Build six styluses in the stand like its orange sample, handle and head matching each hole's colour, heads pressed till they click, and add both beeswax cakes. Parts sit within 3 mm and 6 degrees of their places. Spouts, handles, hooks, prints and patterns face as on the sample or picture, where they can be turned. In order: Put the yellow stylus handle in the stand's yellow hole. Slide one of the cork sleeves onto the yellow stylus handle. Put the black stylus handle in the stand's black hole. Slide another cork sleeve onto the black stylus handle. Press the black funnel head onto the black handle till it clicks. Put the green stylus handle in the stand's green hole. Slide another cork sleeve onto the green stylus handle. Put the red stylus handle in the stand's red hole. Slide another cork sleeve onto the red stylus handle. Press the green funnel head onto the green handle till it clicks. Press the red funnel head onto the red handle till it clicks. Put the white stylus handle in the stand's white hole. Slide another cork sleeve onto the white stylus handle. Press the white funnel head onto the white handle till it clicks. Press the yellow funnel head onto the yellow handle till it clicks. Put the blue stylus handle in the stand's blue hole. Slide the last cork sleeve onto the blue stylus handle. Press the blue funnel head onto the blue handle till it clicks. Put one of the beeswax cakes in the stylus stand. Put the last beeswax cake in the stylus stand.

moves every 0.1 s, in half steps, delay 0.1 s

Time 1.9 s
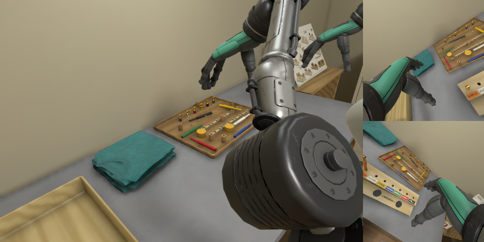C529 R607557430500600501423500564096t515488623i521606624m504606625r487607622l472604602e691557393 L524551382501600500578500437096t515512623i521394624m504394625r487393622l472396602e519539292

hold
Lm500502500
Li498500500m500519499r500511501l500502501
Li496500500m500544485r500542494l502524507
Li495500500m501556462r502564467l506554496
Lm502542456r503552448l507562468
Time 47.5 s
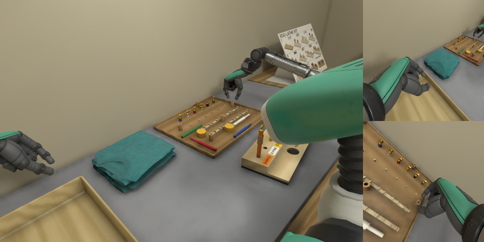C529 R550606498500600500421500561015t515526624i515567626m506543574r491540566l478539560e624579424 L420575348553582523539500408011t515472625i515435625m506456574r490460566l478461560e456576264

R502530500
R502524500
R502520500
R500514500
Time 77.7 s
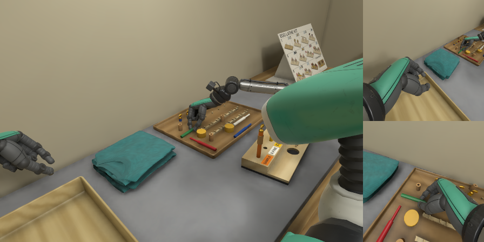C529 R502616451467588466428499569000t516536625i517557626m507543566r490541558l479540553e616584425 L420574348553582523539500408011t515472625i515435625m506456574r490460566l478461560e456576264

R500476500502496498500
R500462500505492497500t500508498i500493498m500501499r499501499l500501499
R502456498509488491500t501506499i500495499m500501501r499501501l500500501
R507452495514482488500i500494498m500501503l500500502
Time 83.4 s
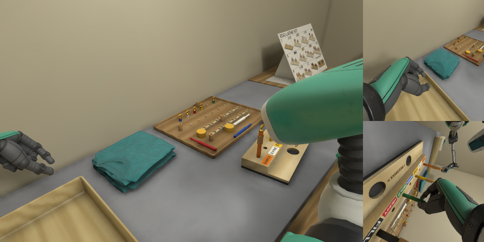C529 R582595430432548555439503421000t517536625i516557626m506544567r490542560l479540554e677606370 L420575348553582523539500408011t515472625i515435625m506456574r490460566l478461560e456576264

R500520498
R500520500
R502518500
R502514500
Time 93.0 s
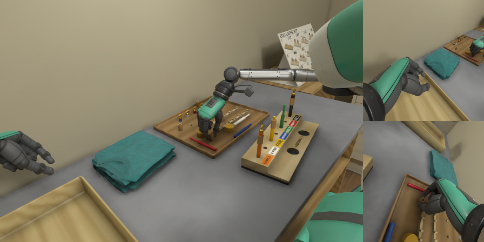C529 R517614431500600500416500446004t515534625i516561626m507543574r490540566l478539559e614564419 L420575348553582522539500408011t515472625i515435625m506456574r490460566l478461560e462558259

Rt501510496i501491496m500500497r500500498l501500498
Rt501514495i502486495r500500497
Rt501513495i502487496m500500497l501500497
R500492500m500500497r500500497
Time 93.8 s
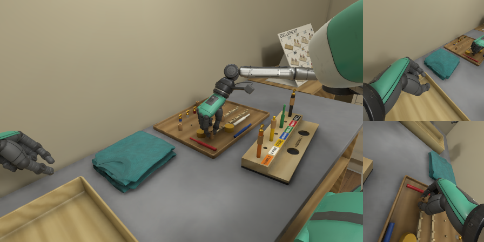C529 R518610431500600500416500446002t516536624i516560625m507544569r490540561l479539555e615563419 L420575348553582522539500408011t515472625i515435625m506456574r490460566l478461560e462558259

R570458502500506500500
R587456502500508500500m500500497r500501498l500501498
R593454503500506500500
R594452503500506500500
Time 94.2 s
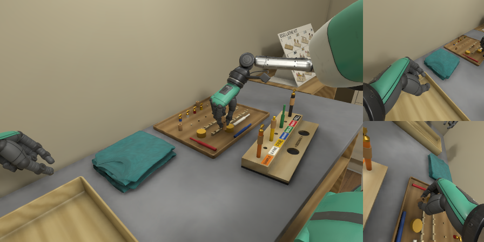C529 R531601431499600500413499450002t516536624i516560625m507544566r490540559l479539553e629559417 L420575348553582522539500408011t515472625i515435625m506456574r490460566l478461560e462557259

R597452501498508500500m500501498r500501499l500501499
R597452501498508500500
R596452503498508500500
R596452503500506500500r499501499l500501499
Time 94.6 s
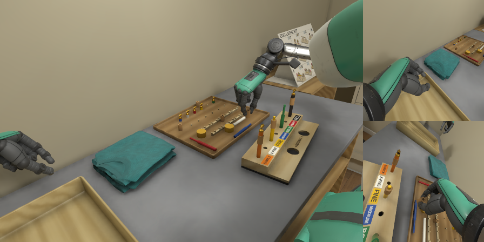C529 R552591431498600500411499455002t516536624i516560625m507545563r490541557l478541552e647558411 L420575348553582522539500408011t515472625i515435625m506456574r490460566l478461560e462557259

R594452503500506500500
R587456502498506500500
R576462502498506500500
R554478503
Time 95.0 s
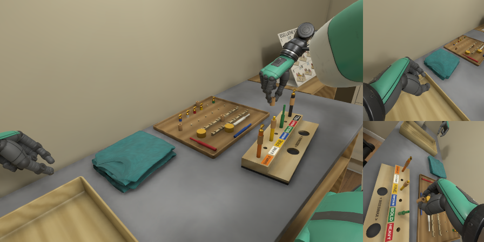C529 R574581432497600500408498460002t516536624i516560625m507545563r490542556l478542551e663559401 L420574348553582523539500408011t515472625i515435625m506456574r490460566l478461560e462557259

R530502502500502498500
R510512499
R502508500
hold
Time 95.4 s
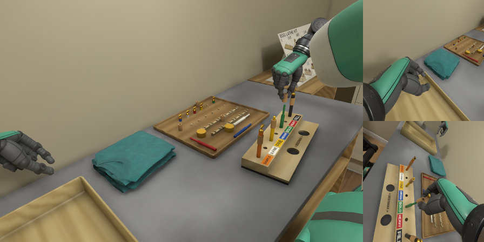C529 R580580432498600500408498462002t516536624i516560625m507545563r490542556l478542551e665560399 L420575348553582522539500408011t515472625i515435625m506456574r490460566l478461560e462557259

hold
hold
R504502499498500502500
R506504499497500506500
R506506501
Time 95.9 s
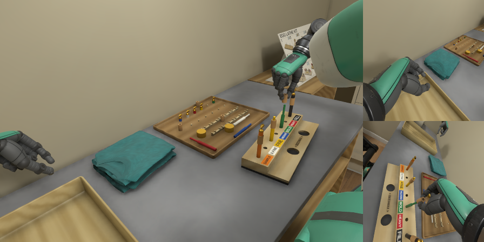C529 R580581432497600499408497462002t516536624i516560625m507545563r490542556l478542551e666560398 L420575348553582522539500408011t515472625i515435625m506456574r490460566l478461560e462557259

R504510501
R500510500
R500508498
R500506498
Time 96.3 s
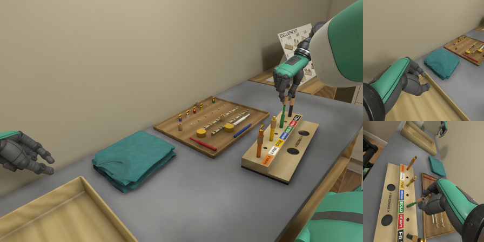C529 R581583432496600499408496462002t516536624i516560625m507545563r490542556l478542551e667560397 L420575348553582522539500408011t515472625i515435625m506456574r490460566l478461560e462557259

R500506500
hold
hold
hold
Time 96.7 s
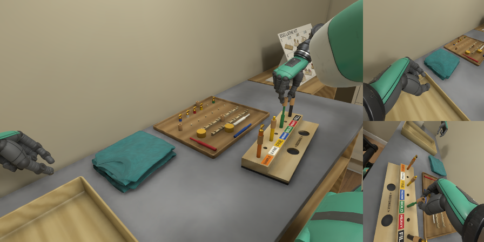C529 R580584432496600499408496462002t516536624i516560625m507545563r490542556l478542551e667560397 L420574348553582522539500408011t515472625i515435625m506456574r490460566l478461560e462557259

R500502500t502519493i504479491m500500501r500501500l501500501
R500506500t503527488i506471486
R502510500t503528488
R502512500t503528487
R500518500m500500499l500500499
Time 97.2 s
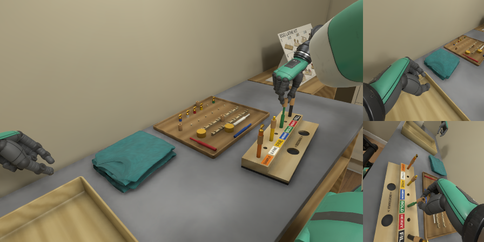C529 R581585432496600499408496462001t516536624i516559625m507545563r490543557l478542552e667560397 L420574348553582523539500408011t515472625i515435625m506456574r490460566l478461560e462557259

R500522500
R500526500
R500526500
R502526500
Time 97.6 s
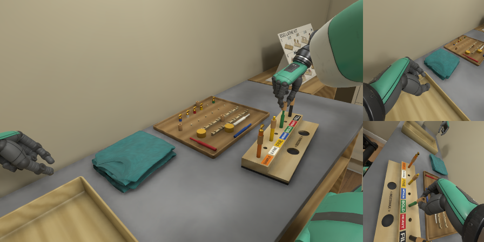C529 R580589432496600499408496462001t516536624i516560625m507545562r490543556l478542551e668561396 L420575348553582522539500408011t515472625i515435625m506456574r490460566l478461560e462557259

R502524500
R500522500
R500518500
R500516500
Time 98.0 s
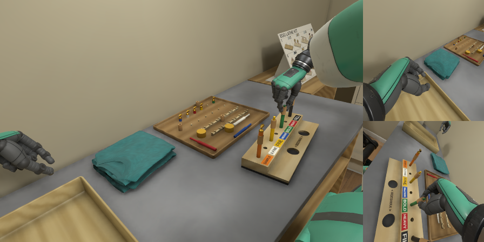C529 R580593432496600499408496462001t516536624i516560625m507545562r490543556l478542551e668561396 L420574348553582522539500408011t515472625i515435625m506456574r490460566l478461560e462557259

R502512500
R502508500
hold
hold
Rt501514495i502485494 L507504509500506500500t500497499i500501500
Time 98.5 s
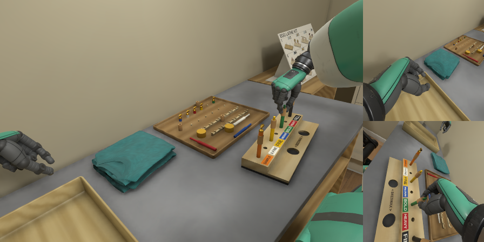C529 R581594432496600499408495462001t515536624i516560625m507545562r490543556l478542551e669561396 L420574348553582523539500408011t515472625i515435625m506456574r490460566l478461560e462557259

R500506500t501500500i500499500 L514508516500512502500t500492498i501506499m500500499r500500499l501500499
R500504500t500499500i500501500 L523512523497518506500t500497500i500501500m499500500r500500501l501500500
Rt500499500i500501500 L528514528497522506500t500494499i501505499m500500499r500500499l500500499
R500498500t500499500i500502500 L534518533499528508500t499504501i499498501m500500501r500500501l500500501
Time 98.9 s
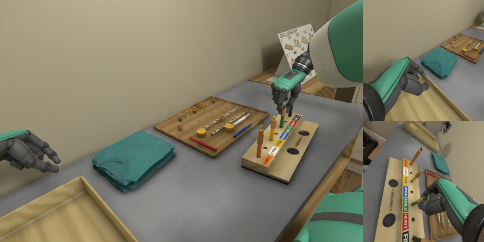C529 R581594432496600499408496462004t516534624i515561625m507545562r490543556l478542551e669561396 L424577351553583516529500404005t515467624i516438625m506456574r490460566l479461559e461558264

R500494500t500498500i500502500 L536520535499532508500
R500486500t500493500i500506500m500499504r500499502l500499503 L539522536499534508500
R500476502498502500500i500505500r501497504 L539522538499536508500t500502500i500499500
R490468511494510499500i500502500m499499509r500498506l501498506 L539522538499536510500
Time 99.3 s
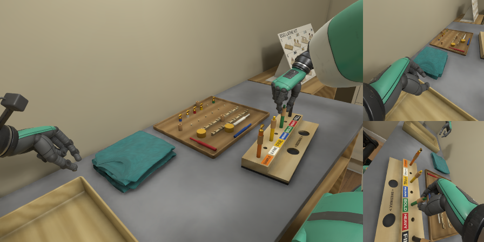C529 R581592432496600499408496462010t515530624i515566625m507544564r490542557l478541552e668561396 L432581358550586503505500400009t515470624i515437626m506456574r490460566l479461560e461559274

R479468521488516496500m499499507r500499503l500499504 L539522538501534510500
R469474532485522494500m499500506r500500502l500500503 L539522538501534508500l500500499
R463480537481528493500r500500502l500500502 L539522536501534508500
R462482539481530493500m500500502 L541522536503534508500e510500546
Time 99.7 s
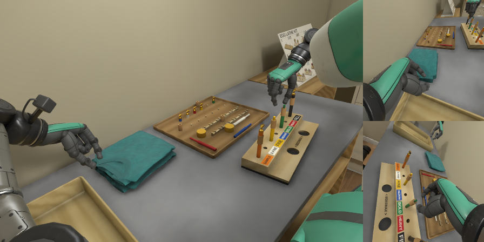C529 R576586437498599490403496475013t515527624i516567625m506543572r490540562l478540557e661560403 L440586366544590491479500402009t515470624i515437625m506456575r490460566l479461560e462560285

R462482541481530493500m500500502r500500502e457486530 L541522536503534508500e512496548
R462480541480530495500r500500502l501500501 L539520536503534508500
R462480541480530497500r500500502 L539522536503534508500
R462484539480530499500r500500502 L541522536505534507500
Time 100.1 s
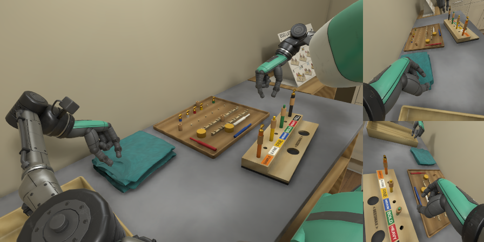C529 R567582445498597474400498498013t515527624i516567625m506543574r490540565l479540558e652557409 L448591374534592483455500411009t515470624i515437625m506456575r490460566l478461559e465560296

R462482539480530501500l500499501 L539522536505534507500
R462482539480530501500 L534520531503530506500
R464482539479528503500 L531516524503524505500
R464482539479528503500 L522514517503518505500
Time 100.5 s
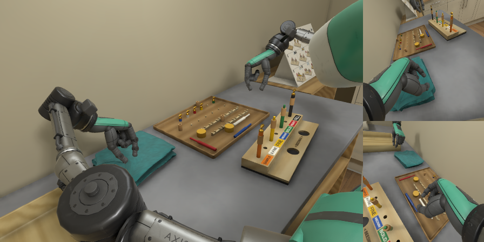C529 R559578453491591460402499520013t515527624i516567625m506543574r490540566l479539559e643556413 L456596381525594478435500424009t515470624i515437625m506456575r490460566l478461559e470561306

R465482537481530505500 L514510512504512503500
R469484532483528506500 L507506507
R476486527487522504500 L504502503500502500500
R479492519492516503500
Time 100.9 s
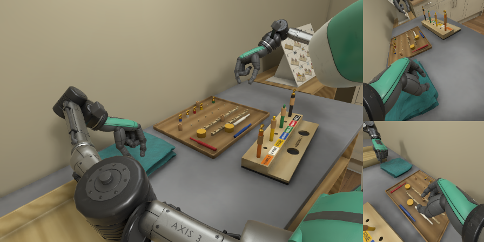C529 R551574461478584450408500540013t515527624i516567625m506543574r490540566l479539560e636555415 L459598383522595478429500429009t515470624i515437625m506456575r490460566l478461559e471561309

R486496514494510503500 L500498498
R493500507
R498500502500502500500
hold
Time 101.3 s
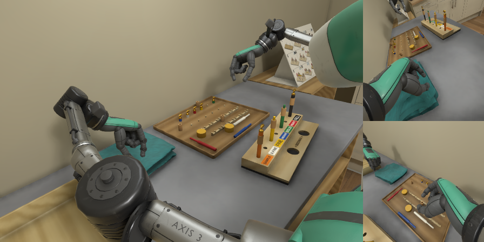C529 R548573464474582449411500546013t515527624i516567625m506543574r490540566l479539560e634555416 L459598383522595478429500429009t515470624i515437625m506456575r490460566l478461559e471561309

R502498500
hold
B500494500
B500484500
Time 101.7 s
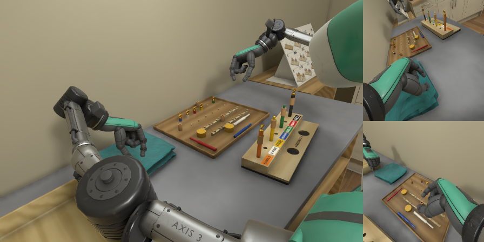C529 R548573464474582449411500546013t515527624i516567625m506543574r490540566l479539560e634555416 L459598383522595478429500429009t515470624i515437625m506456575r490460566l478461559e471561309

B500471500
B500461500
B500452500
B500446500
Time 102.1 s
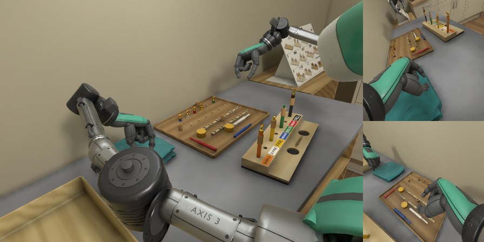C529 R558573473474582449411500546013t515527624i516567625m506543574r490540566l479539560e647555427 L469598392522595478429500429009t515470624i515437625m506456575r490460566l478461559e483561320

B501442501
B501441501
B500442500
B500445500
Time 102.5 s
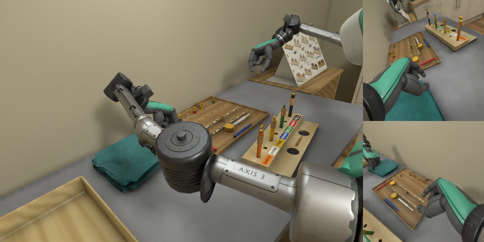C529 R577573490474582449411500546013t515527624i516567625m506543574r490540566l479539560e665555445 L487598410522595478429500429009t515470624i515437625m506456575r490460566l478461559e502561337

B500450500
B500458500
B500468500
R495498495500500500500 B500479500
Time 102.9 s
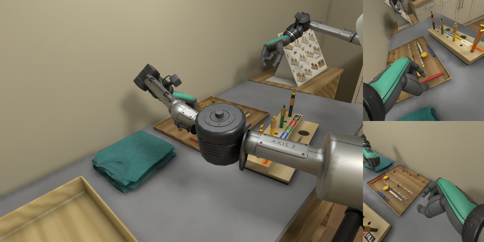C529 R592574504474582449411500546013t515527624i516567625m506543574r490540566l479539560e679555457 L503598424522595478429500429009t515470624i515437625m506456575r490460566l478461559e516561350

B500490500
hold
hold
hold
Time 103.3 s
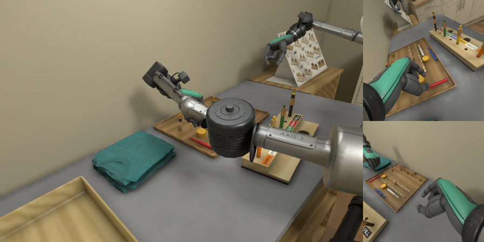C529 R594573507474582449411500546013t515527624i516567625m506543574r490540566l479539560e680555459 L505598426522595478429500429009t515470624i515437625m506456575r490460566l478461559e517561352

hold
hold
R502498500
hold
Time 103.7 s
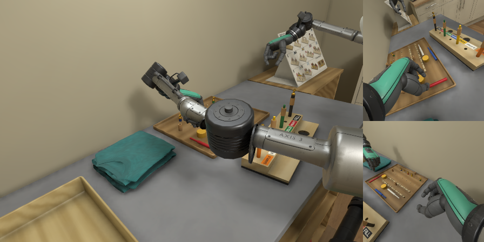C529 R594573507474582449411500546013t515527624i516567625m506543574r490540566l479539560e680555459 L505598426522595478429500429009t515470624i515437625m506456575r490460566l478461559e517561352

R500498498
hold
hold
L500510500
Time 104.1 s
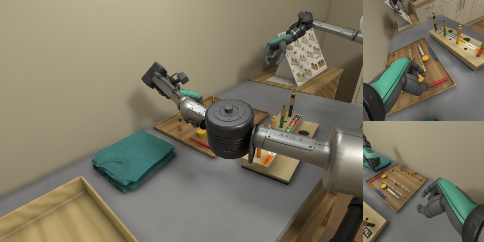C529 R594573506474582449411500546013t515527624i516567625m506543574r490540566l479539560e681555459 L505598426522595478429500429009t515470624i515437625m506456575r490460566l478461559e518561352

L500524502
L499540504
L499550504
L499544504
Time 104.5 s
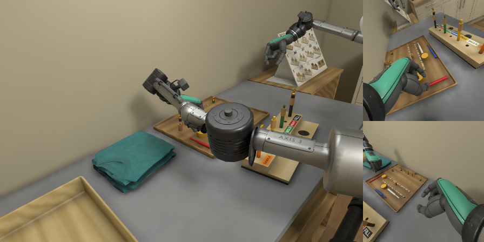C529 R594573506474582449411500546013t515527624i516567625m506543574r490540566l479539560e681555459 L505606427522595478429500429009t515470624i515437625m506456575r490460566l478461559e518565353

L500534502
L502518500
hold
hold
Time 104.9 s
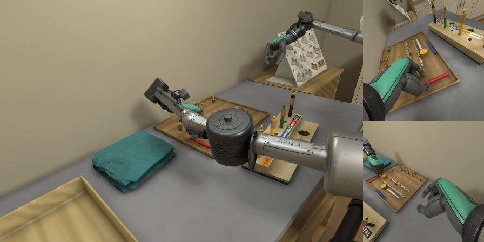C529 R594573506474582449411500546013t515527624i516567625m506543574r490540566l479539560e681555459 L505611427522595478429500429009t515470624i515437625m506456575r490460566l478461559e518567353

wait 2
E505501
E526507
E558516
E590524
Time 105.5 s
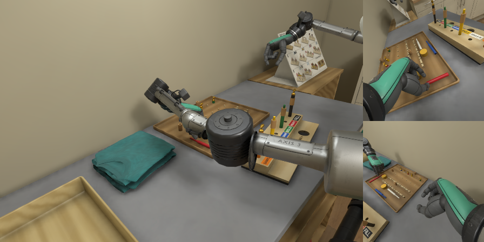C529 R594573506474582449411500546013t515527624i516567625m506543574r490540566l479539560e681555459 L505611427522595478429500429009t515470624i515437625m506456575r490460566l478461559e518567353

E611530
E615531
E600527
E568518
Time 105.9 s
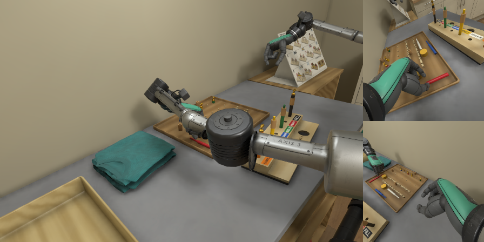C529 R594573506474582449411500546013t515527624i516567625m506543574r490540566l479539560e681555459 L505611427522595478429500429009t515470624i515437625m506456575r490460566l478461559e518567353

hold
hold
hold
hold
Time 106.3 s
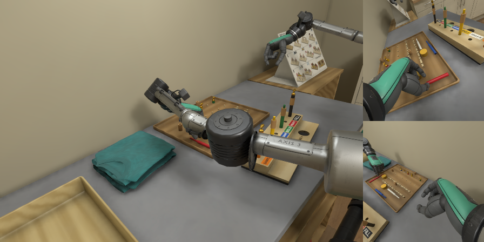C529 R594573506474582449411500546013t515527624i516567625m506543574r490540566l479539560e681555459 L505611427522595478429500429009t515470624i515437625m506456575r490460566l478461559e518567353

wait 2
L502510496
L504520493501502501500
L506524494
L503522497
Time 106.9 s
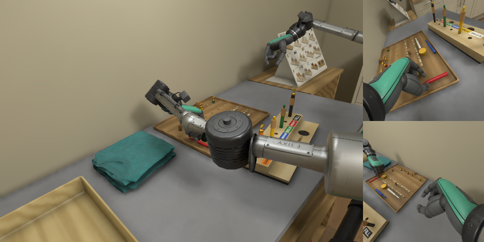C529 R594573506474582449411500546013t515527624i516567625m506543574r490540566l479539560e681555459 L506614426521595478429500430009t515470624i515437625m506456575r490460566l478461559e517569351

L501518499
L500514500
L500508500
hold
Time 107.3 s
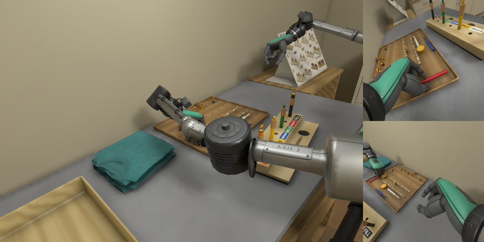C529 R594573506474582449411500546013t515527624i516567625m506543574r490540566l479539560e681555459 L506617426521595478429500430009t515470624i515437625m506456575r490460566l478461559e518570351

hold
Li500501500
Lt500496500i500505500
hold
Li501506500
Lt500495500i501506500
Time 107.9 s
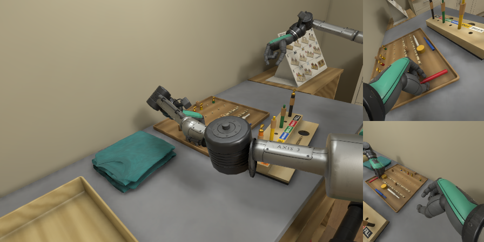C529 R594573506474582449411500546013t515527624i516567625m506543574r490540566l479539560e680555459 L506617426521595478429500430005t515468624i516441626m506456575r490460566l478461559e518570351

Li501505500
Lt499495500i500505500
Lt500496499i501504499m500500499r500500499
Lt500492497i501509496m500500497r500500497l501500498
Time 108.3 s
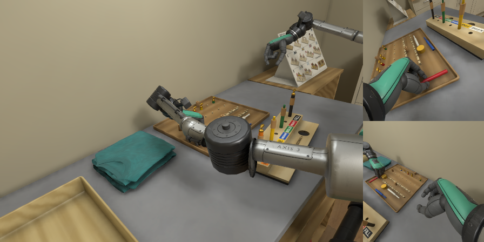C529 R594573506474582449411500546013t515527624i516567625m506543574r490540566l479539560e680555459 L506617426521595478429500430002t515467625i516444626m506456575r490460566l478461559e518570351

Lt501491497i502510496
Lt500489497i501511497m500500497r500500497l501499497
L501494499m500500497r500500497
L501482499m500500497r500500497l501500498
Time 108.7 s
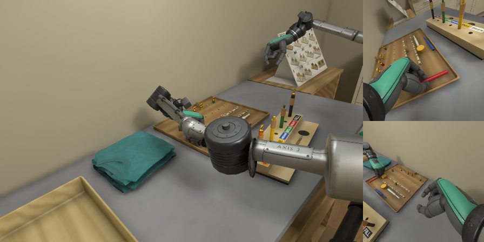C529 R594573506474582449411500546013t515527624i516567625m506543574r490540566l479539560e681555459 L506617426521595478429500430000t515466624i516445626m506456571r490460563l479460557e517570351

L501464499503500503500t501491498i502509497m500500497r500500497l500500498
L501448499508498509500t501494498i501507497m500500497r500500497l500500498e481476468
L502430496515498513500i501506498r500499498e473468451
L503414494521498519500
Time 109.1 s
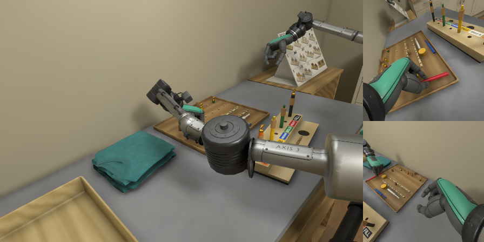C529 R594573507474582449411500546013t515527624i516567625m506543574r490540566l479539560e681555459 L506610426518596481429499430000t515466625i516445626m506456568r490460560l479460554e515568347

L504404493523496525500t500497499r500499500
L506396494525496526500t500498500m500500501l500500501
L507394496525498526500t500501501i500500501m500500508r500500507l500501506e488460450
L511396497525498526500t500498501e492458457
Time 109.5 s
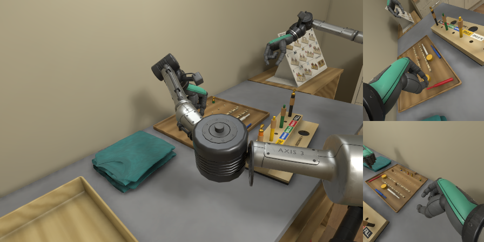C529 R594573506474582449411500546013t515527624i516567625m506543574r490540566l479539560e681555459 L506588426499600500431500428000t515462624i517449625m506456567r490459560l479460554e509558332

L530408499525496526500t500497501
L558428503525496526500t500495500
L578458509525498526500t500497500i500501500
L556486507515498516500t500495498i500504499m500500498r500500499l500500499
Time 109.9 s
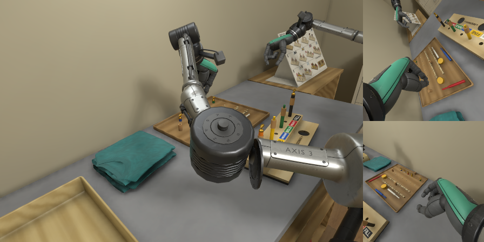C529 R594573506474582449411500546013t515527624i516567625m506543574r490540566l479539560e681555459 L514570427479596518433499426000t515461625i517449625m506456574r490459566l479461560e508552324

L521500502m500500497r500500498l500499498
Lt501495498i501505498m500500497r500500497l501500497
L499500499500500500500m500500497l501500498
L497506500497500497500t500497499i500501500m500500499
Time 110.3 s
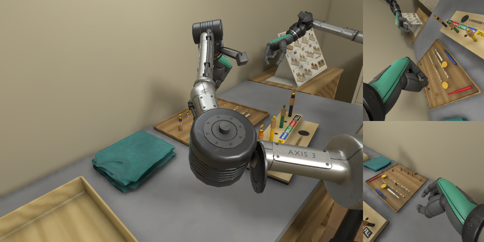C529 R594573506474582449411500546013t515527624i516567625m506543574r490540566l479539560e681555459 L519569428474594522433499425000t515461625i517450625m506456572r490459564l479461558e508553324

L494516500494502494500t500502499i499493501m500500501r499500501l500500501
L486534500489504488500t500508500i498484502m500500503r499500502l500500502
L480546500483506483500t500509500i498483501m500500503
L476556501479506478500t500507500i499488500r500500502l500500502
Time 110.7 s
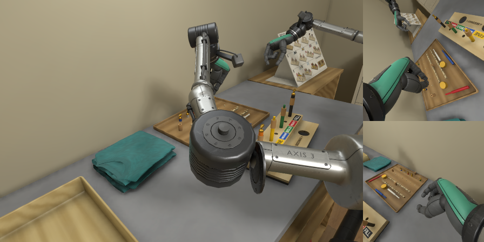C529 R594573506474582449411500546013t515527624i516567625m506543574r490540566l479539560e681555459 L517574427481597517432499427000t515466624i516445627m506456573r490460565l479461558e508555326

L473562501478506477500t500502500m500500501l500500501
L473568501477508475500i500499499
L473570501475508474500
L472570502474508475500e520516558
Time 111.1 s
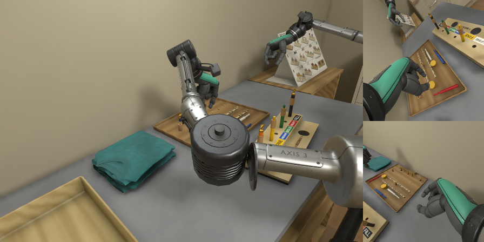C529 R594573506474582449411500546013t515527624i516567625m506543574r490540566l479539560e681555459 L512586427496600503429500430009t515470624i516436626m506456574r490460566l479461560e509560332

L472568502475508477500
L473562501476506478500
L477556499478506483500
L486544500485504490500
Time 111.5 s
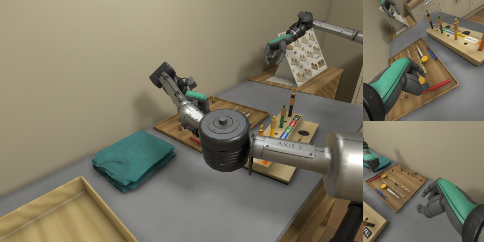C529 R594573506474582449411500546013t515527624i516567625m506543574r490540566l479539560e681555459 L507603426516597482424501435009t515470624i516436626m506456574r490460566l479461560e517564351

L494534500492502494500
L496522498
hold
hold
